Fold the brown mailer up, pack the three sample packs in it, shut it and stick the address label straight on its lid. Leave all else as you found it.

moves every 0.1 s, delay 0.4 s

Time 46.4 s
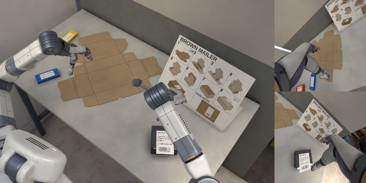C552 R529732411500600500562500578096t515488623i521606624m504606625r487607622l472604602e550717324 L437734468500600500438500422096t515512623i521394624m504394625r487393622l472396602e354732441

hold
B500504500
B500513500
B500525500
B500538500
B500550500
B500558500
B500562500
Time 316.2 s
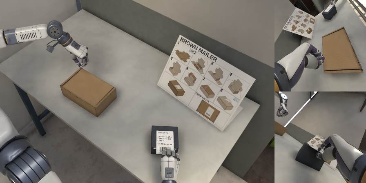C552 R529786391504547588502412547000t515536625i516556626m506543575r490540566l479539560e459769303 L429767499500600500404500528000t515458624i524450625m506450625r490459560l478460555e328719485

Rt501506497i502485496m500500497r500500497l500500498
Rt501508496i503481494l501500497
Rt501509496i503483494m500500497r500500497
Ri503486495m500500497r500500497l501501497
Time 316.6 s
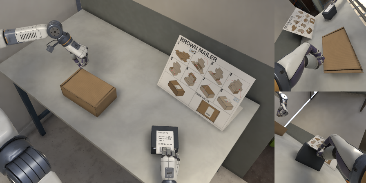C552 R529786391504547588502412547000t515541625i516557626m506543574r490540566l479539560e459769303 L429767499500600500404500528000t515458624i524450625m506450625r490459560l478460555e328719485

Rm500500497r500500497
Rm500500497r500500497l500500498
Rm500500497r500500497l500500498
hold
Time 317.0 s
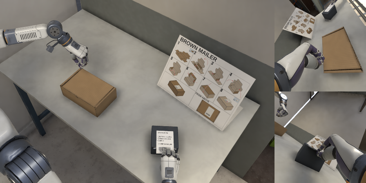C552 R529786391504547588502411546000t515541624i517553626m506544570r490540562l479539556e459769303 L428767499500600500404500528000t515458624i524450625m506450625r490459560l478460555e328719485

Rm500500497r500501497l500501498
hold
Rm500500497l500501498
hold
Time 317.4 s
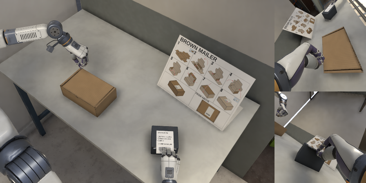C552 R529786391505546588502411546000t516541624i518554626m506544567r490540559l479540554e459769303 L429767499500600500404500528000t515458624i524450625m506450625r490459560l478460555e328719485

Rm500501498r499501499l500501499
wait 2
R499498499m500501500r500502499
R499492499
R499483498
R499474496e502492485
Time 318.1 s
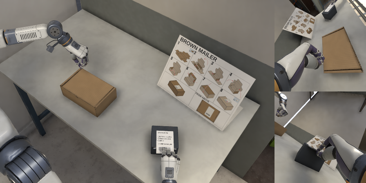C552 R529786391505546588502411546000t516541624i518554626m506544563r490541556l478542551e459769303 L429767499500600500404500528000t515458624i524450625m506450625r490459560l478460555e328719485

R499466495e503489482
R499463497e504489483
R497464501500501500500t502509497e502491485
R492467506500502501500
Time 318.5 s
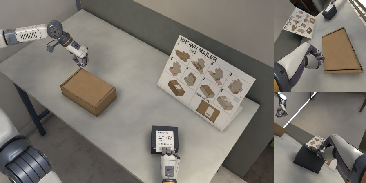C552 R529781391504547588502412547000t516541624i519551626m506545563r490543556l478542551e459768300 L429768500500600500404500528000t515458624i524450625m506450625r490459560l478460555e328719485

R482477515501504501500
R472486523501506501500
R464494530501508501500e477510497
R461497534501509501500e477509498
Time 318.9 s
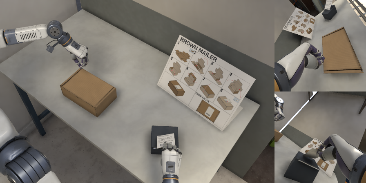C552 R528767390505547588503412547000t515541624i519551626m506545563r490543556l478542551e460764293 L429767499500600500404500528000t515458624i524450625m506450625r490459560l478460555e328719485

R459499536501510502500e479510501
R460499535501509502500e483509503
R460499535501509501500e489507504
R460498535501509501500t503509497
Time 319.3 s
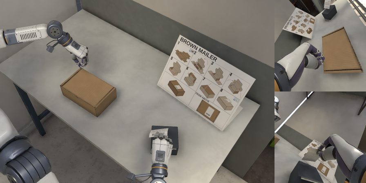C552 R517761400513547587508412546000t515541624i519551626m506545563r490543556l478542551e452767291 L429767499500600500404500528000t515458624i524450625m506450625r490459560l478460555e328719485

R460499535501510501500
R460499535501510501500
R460498535501509501500e511506520
R461498535500509502500e503512529
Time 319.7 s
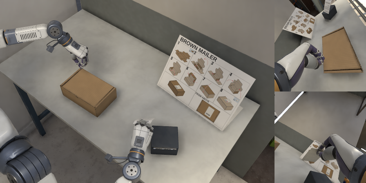C552 R502761413522546586516412544000t515541624i519551626m506545563r490543556l478542551e448769292 L429767499500600500404500528000t515458624i524450625m506450625r490459560l478460555e328719485

R461499536500509502500e488520538
R460499536500509502500e474523544
R460500535500509501500
R460499535500509501500
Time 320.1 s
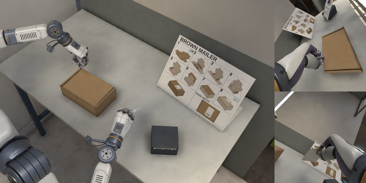C552 R486760428533546583523411540000t516541624i519551626m506545563r490543556l478542551e450771298 L429767499500600500404500528000t515458624i524450625m506450625r490459560l478460555e328719485

R461500536501509501500e472512547
R461500536501508502500t504509497e490505546
R463502535500506501500e505500545
R465505533500504501500e509497543
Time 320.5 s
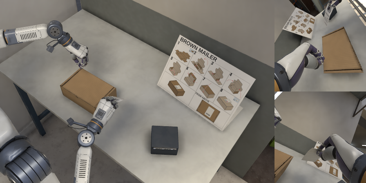C552 R470760442542547578530412536000t516541624i519551626m506545563r490543556l478542551e441780315 L429767499500600500404500528000t515458624i524450625m506450625r490459560l478460555e328719485

R467509531e500497537 L500500500
R468511530e488498532
R471513527e483498527
R475514522
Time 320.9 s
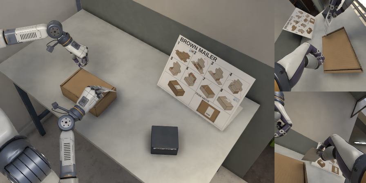C552 R452760458551547572536412531000t516541624i519551626m506545563r490543556l478542551e435783339 L429767499500600500404500528000t515458624i524450625m506450625r490459560l478460555e328719485

R484516511500500500500
R492518499
R495519493
R495518491
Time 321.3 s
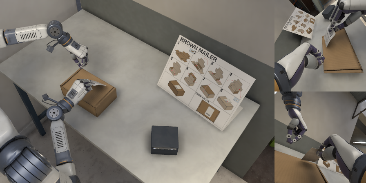C552 R439765470551547572537412531000t516541624i519551626m506545563r490543556l478542551e430782351 L428767499500600500404500528000t515458624i524450625m506450625r490459560l478460555e328719485

R495518492
R495519494
R497516496
R499512498
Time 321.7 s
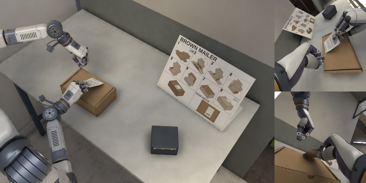C552 R436771471551547572537412531000t516541624i519551626m506545563r490543556l478542551e428782350 L429767499500600500404500528000t515458624i524450625m506450625r490459560l478460555e328719485

R500507499
R500503500
hold
hold
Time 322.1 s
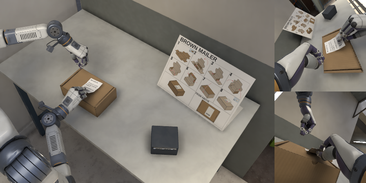C552 R434779468551547572537412531000t516541624i519551626m506545563r490543556l478542551e428783347 L429767499500600500404500528000t515458624i524450625m506450625r490459560l478460555e328719485

hold
L495506497500503500500
L489512495500505500500
L486519493500507500500e490504498
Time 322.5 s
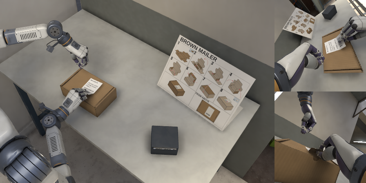C552 R434780468551547572537412531000t516541624i519551626m506545563r490543556l478542551e428783346 L429767499500600500404500528000t515458624i524450625m506450625r490459560l478460555e328719485

L487522493500506500500
L492523496500504500500
L497522498
L500518500
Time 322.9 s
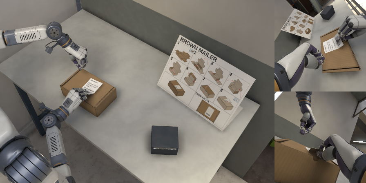C552 R434780468551547572537412531000t516541624i519551626m506545563r490543556l478542551e428783346 L426771498500600500405500532000t515458624i524450625m506450625r490459560l478460555e326720485

L500515500
L500511500
L499509500
Lt501487495i498507498m500506497
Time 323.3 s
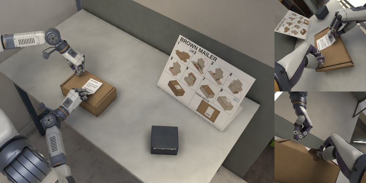C552 R434780468551547572537412531000t516541624i519551626m506545563r490543556l478542551e428782346 L423779496501600500407500537000t515458624i524450625m506450625r490459560l478460555e324723484

Lt503476489i497512495m499511494r500499499l500500499
Lt504471486i496514494m499513493r500499498l500499498
Lm498512493r500499497
Ll500499498
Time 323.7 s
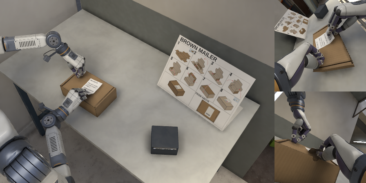C552 R434780467551546572537412531000t516541624i519551626m506545563r490543556l478542551e428782346 L423782496501600501407501537000t515459623i523450625m506451624r490459560l478460555e325724483

R500496501 L497509499r500499498l500499498
R500492502 Lr500499498
R501488503
R502486504e503500504
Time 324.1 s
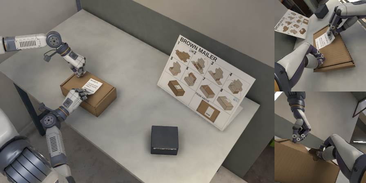C552 R434780468551547572537412531000t516541624i519551626m506545563r490543556l478542551e428782346 L424782497502600500407501537000t515455623i525453624m506453624r490458558l478459553e325724483

R503484505 Li495510495
R504485506
R505485508
R505486508 Li495511494
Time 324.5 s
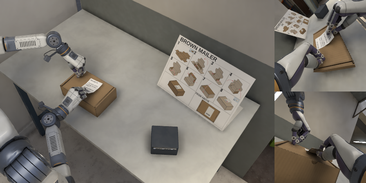C552 R434776468551547572537412531000t516541624i519551626m506545563r490543556l478542551e428782347 L424782497502600500407501537000t515455623i525453624m506453624r490457556l478458551e325724483

R505486508
R505486506e509497509
R504485505500501501500e514496511 L498509500
R504485504501502502500e510496511
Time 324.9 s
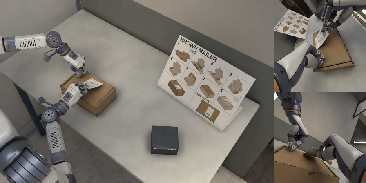C552 R436770471551547572537412531000t516541624i519551626m506545563r490543556l478542551e428782350 L423782497502600500407501537000t515455623i524453624m506453624r490457556l478458551e325725483

R504485505502503502500e506496513
R505485505502504503500e508495515
R505488505502504503500e508494514
R504491504502503502500e506495511
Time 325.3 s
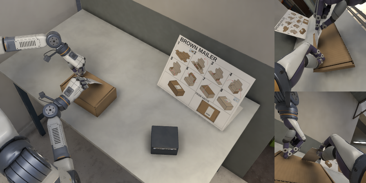C552 R438764472552547572538412530000t516541624i519551626m506545563r490543556l478542551e432781354 L424782496502600500407501537000t515454623i524453624m506453624r490457556l478458551e325725483

R502496503501502501500e503497507
hold
hold
Rt505510497
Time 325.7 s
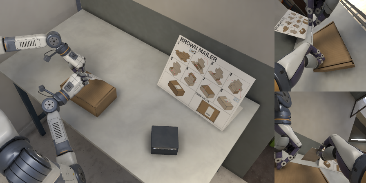C552 R440758474553547571542413525000t516541624i519551626m506545563r490543556l478542551e435778359 L424782496502600500407501537000t515454623i524453624m506453624r490457556l478458551e325724483

hold
hold
R501501503
hold
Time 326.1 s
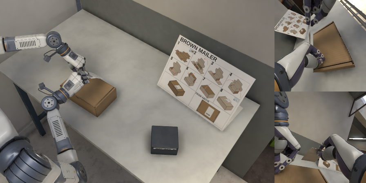C552 R440757474554546570543413524000t516541624i519551626m506545563r490543556l478542551e435778360 L424782496502600500407501537000t515454623i524453624m506453624r490457556l478458551e325725483

hold
hold
R499505500
R499510498
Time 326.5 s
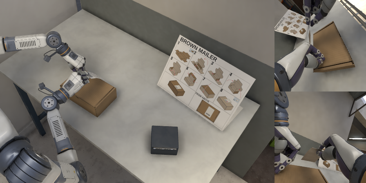C552 R440757475554546570543413524000t517541624i519551626m506545563r490543556l478542551e435778360 L424782496502600500407501537000t515454623i524453624m506453624r490457556l478458551e325725483

R498515497
R498518497
R498520497
R498520498
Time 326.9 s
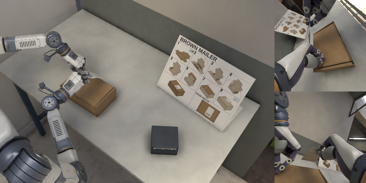C552 R440758474554546570543413524000t517541624i519551626m506545563r490543556l478542551e435779360 L424782496502600500407501537000t515454623i524453624m506453624r490457556l478458551e325725483

R496519497
R494518496
R493518495
R493518495e499502496
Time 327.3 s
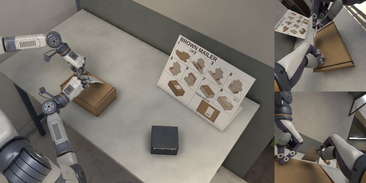C552 R439765472554546570543413524000t517541624i519551626m506545563r490543556l478542551e435779357 L424782496502600500407501537000t515454623i524453624m506453624r490457556l478458551e325725483

R494518495e499501496
R495518496e498501497
R496516498
R498513500
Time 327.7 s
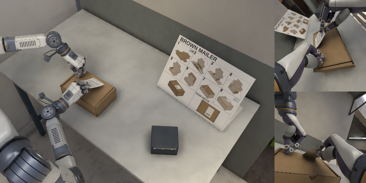C552 R436772470554546570543413524000t517541624i519551626m506545563r490543556l478542551e433780354 L424782496502600500407501537000t515454623i524453624m506453624r490457556l478458551e325725483

R500508501
hold
hold
hold
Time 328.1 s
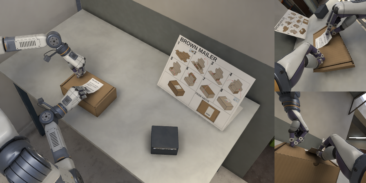C552 R434779468554546570543413524000t517541624i519551626m506545563r490543556l478542551e433781353 L424782496502600500407501537000t515454623i524453624m506453624r490457556l478458551e325725483

L499491501
L502474502500498502500
L512461507500494500500
L518463509500492500500e513481506
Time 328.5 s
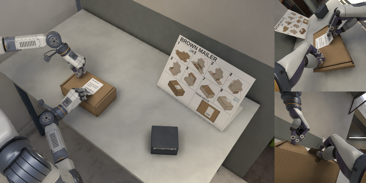C552 R434780468554546570543413524000t517541624i519551626m506545563r490543556l478542551e433781353 L424782496502600500407501537000t515454623i524453624m506453624r490457556l478458551e325725483

L514477507500494500500e511487504
hold
L500500501500499500500
hold
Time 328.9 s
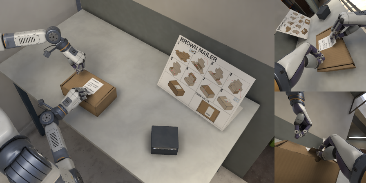C552 R434781469554547570543413524000t517541624i519551626m506545563r490543556l478542551e433781353 L425773498500600500406500534000t515454622i525452624m506453624r490457556l478458551e326721485

Lt502483492i496509496m499508495r499499498l500499498
L501500499t502491496i498504498m499503498
L507503495500501500500t500500499i499500500m500499500r500499498
L514507490500502500500t500503500i499499500m501498501r500500501l501501501
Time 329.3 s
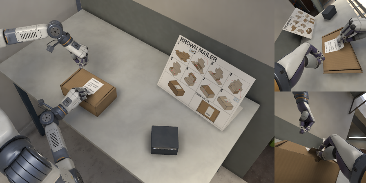C552 R434780469554546570543413524000t517541624i519551626m506545563r490543556l478542551e433781353 L429767500500600500404500528000t515454622i525452624m506453624r490457556l478458551e328718486

L522511484500504500500m500499501r500501503l501502503
L528512480500504500500r500502504l501502504
L531514478500504500500i500501500r500501504
L529515478500504500500r500501503l501501502
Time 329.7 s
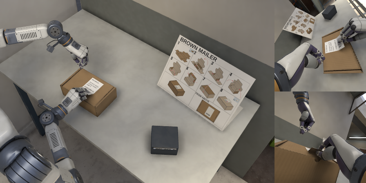C552 R434780469554546570543413524000t517541624i519551626m506545563r490543556l478542551e433781353 L430767499500600500404500529000t515455623i525450625m505451624r490456554l477457549e329718486

L522517484500504500500
L514519490
L506518496l500500501e507505498
L502517498
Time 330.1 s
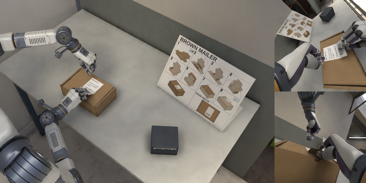C552 R434780469554546570543413524000t517541624i519551626m506545563r490543556l478542551e433781353 L442773490500600500406500534000t515457623i525449625m505451625r490458559l478459553e342722484

L500512500t500499500
L499510500
hold
hold
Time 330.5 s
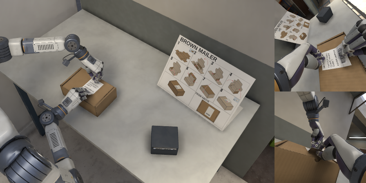C552 R434780469554547570543413524000t517541624i519551626m506545563r490543556l478542551e433781353 L447780486500600500407500537000t515457623i525450625m505451625r490459560l479460554e346725483

Lt501488495i498504498m500504497
Lt503477489i497510495m500509494l501500499
Lt504473486i496512494m500512492r500499498l501499498
Lt504475487i495512494r500499497
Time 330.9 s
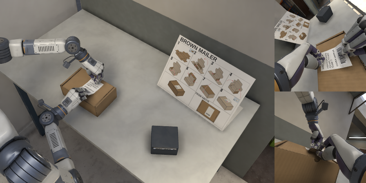C552 R434780468554546570543413524000t517541624i519551626m506545563r490543556l478542551e433781353 L447781486501600500407501537000t515458623i524451625m505451625r490459560l478460555e346726483

R500500501t503508497i500491496 Lt503480490i494509496m501509495l500499498
R500499501t501503499i500497499 Lt502485492i495508496r500499498l500499498
R500498501t500499500i500501500 Li495509496r500499498
R500497501t500497500i500503500 Li497512495m500502500l500500499
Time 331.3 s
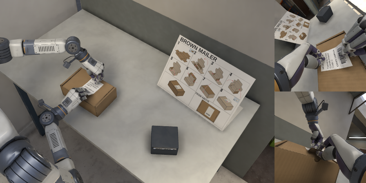C552 R434780469554546570543413524000t517541624i519551626m506545563r490543556l478542551e433781353 L448782486501600500407501537000t515450620i525454624m504454622r490458560l479460554e346726483

R501497501t500495500i500505500 Lt503488493i498509496m500501501r500499498l500500499
R500497500t500490500i499511500m500499505r500498504l501498502 Lt502495497i500505498m499497503r499499498l500499498
R499498500t499489500i498509500m500498507l500499503 Lt500504501i500499501m499494505r499499498
Rt498490500m500498507r500498507l501498506 Lt498510503i500495502m500491506l500499499
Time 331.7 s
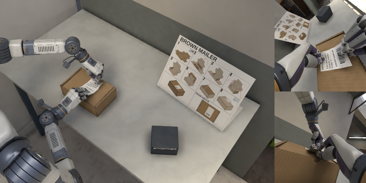C552 R434780469554546570543413524000t517540624i518552626m506545563r490543556l478542551e433781353 L447782486501600500407501537000t514446619i522453624m505461618r490457556l478458551e346726483

R498499500m500500503r500500504l500500504 Li501495502r500501502l501501502
Ri499500500m500500502r500500503l500500502 Li502496502m499491506r500502503l501502503
Rm500500502r500500502l500500502 Lt497509502r500502504l501502504
Rt500500499m500499503r500500502 Lt496509502i503496502r500501503
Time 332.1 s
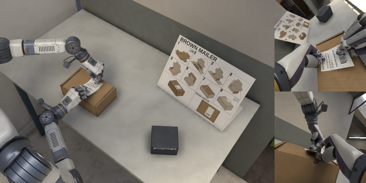C552 R434779469554546570543413524007t516531625i517561626m506544567r490541559l479540553e433781353 L448782486501600500407501537000t515447619i524455623m505460620r490456555l478457550e346726483

R499501499m500500502r500500502 Lr500500502l501501502
R498500498t500501500m500500502r500500502l500500501 Lt496509501r500500502
R496499496m500501502 Li503495502
R495499495t499501501r500499501 Lt495509501i503494502m498489506l500500501
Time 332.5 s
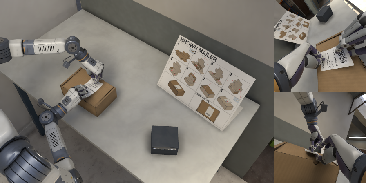C552 R434778469554546570543413524012t515526624i516563626m506543571r490541564l478540557e433781353 L447782486501600500407501537000t515449619i524454624m505461620r490458558l478459553e346726483

R495499494l501499501 L498508501i504494502m498489507
R494500493t499502500 Lt494508502i504493502
R494500493 Lt494508502m497488508
R494499492t500503499
